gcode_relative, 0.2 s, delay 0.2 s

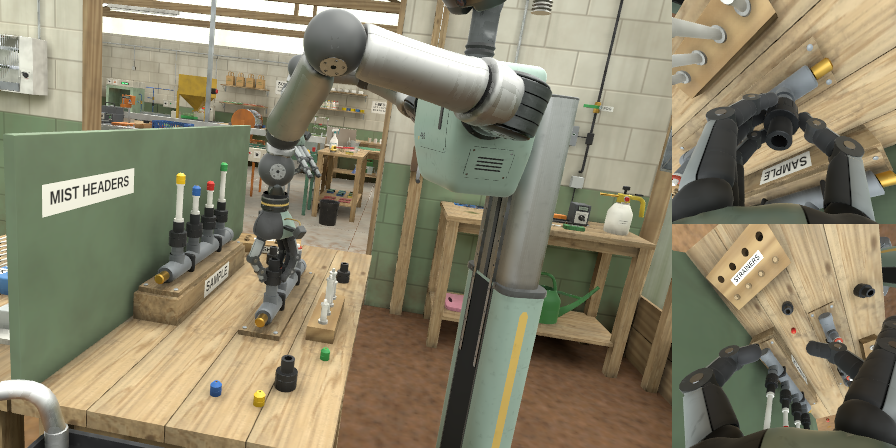R 436 -401 283, 1 0 -100, -78 62 0, 47, tips 0 -33 129, 23 103 129, 0 31 130, -23 103 129. L 468 53 118, -5 -3 -100, 83 55 -6, 32, tips 0 24 145, 23 -16 146, 0 -26 147, -23 -15 145. Base. Camera 512 1092 483, -16 -96 -22, -98 14 12

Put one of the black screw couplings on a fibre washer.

T1 G91 G1 X0.0 Y0.0 Z0.0 A0.0 B0.0 C0.0 S46.9
T2 G91 G1 X-0.4 Y-1.1 Z0.0 A0.1 B0.2 C-21.9 S17.3
T2 M100 (thumb) 0.0 -1.5 -1.0
T2 M100 (index) 0.0 1.1 0.4
T2 M100 (middle) 0.0 1.1 -0.1
